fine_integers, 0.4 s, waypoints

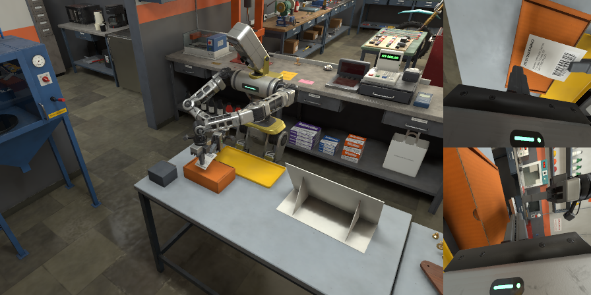R 465 -10 935, 95 31 -11, 10 3 99, 0. L 578 29 952, 0 0 -100, -100 -5 0, 0. Base. Camera 1460 919 1883, -63 -54 -56, -64 77 -3
46477,-1039,93459,11062,15291,13728,27,57804,2902,95223,22720,-21691,6,0,0,0,0

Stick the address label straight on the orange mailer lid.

46629,-987,90119,11060,15290,13733,15,56847,1538,93271,22721,-21689,6,20,14,-4,3
